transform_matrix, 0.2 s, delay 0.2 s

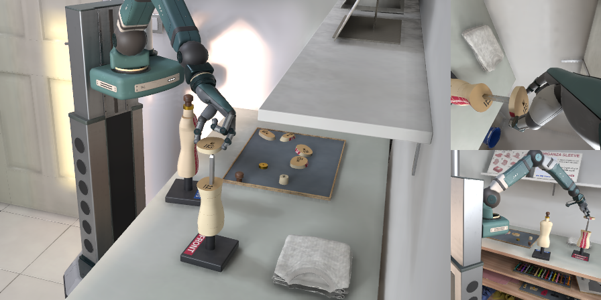R 722 -289 325, 19 -59 -78, 96 29 1, 39, tips 16 9 125, 14 82 126, 6 44 68. Base. Camera 1542 -1178 861, -60 68 -42, 74 67 3
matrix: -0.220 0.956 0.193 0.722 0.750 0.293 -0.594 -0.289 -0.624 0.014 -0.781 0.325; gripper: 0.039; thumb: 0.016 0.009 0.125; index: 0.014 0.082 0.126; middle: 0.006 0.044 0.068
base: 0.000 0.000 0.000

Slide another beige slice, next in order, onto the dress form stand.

matrix: -0.221 0.956 0.193 0.722 0.750 0.293 -0.593 -0.289 -0.623 0.014 -0.782 0.320; gripper: 0.024; thumb: 0.016 0.012 0.125; index: 0.015 0.079 0.126; middle: 0.006 0.044 0.069
